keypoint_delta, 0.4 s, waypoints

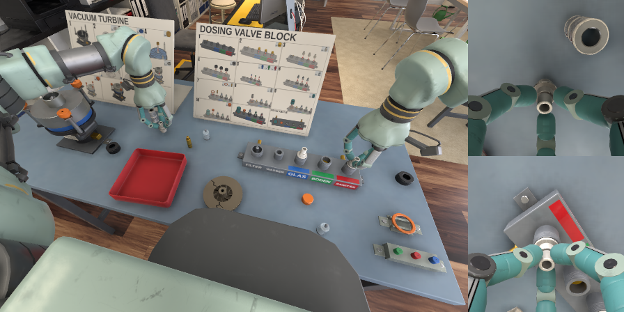R 320 399 299, 0 100 0, -98 0 -18, 9, tips 0 -12 146, 11 6 146, -11 6 146. L -249 444 487, 0 100 0, -7 0 100, 19, tips 0 16 146, 16 -9 146, -16 -9 147. Base. Head 14 52. Camera 484, 0 79 61, 100 0 0

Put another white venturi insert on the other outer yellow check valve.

R501488500512500502490500497t500493500i506504500m494504500 L500501500500501487499501511t500495500i494504499m506503499
